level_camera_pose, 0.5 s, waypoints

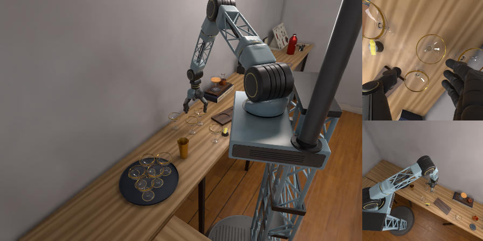R 63 897 1396, 1 100 -2, -98 1 22, 107, tips 0 -66 176, 30 64 178, 0 64 178, -30 64 178. Camera 1072, -3 58 82, 100 5 0
R516724599501600498402501522107t500500500i500500500m500500500r500500500

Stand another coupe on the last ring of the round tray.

R524729615501600500400501507107i500501500r500501500
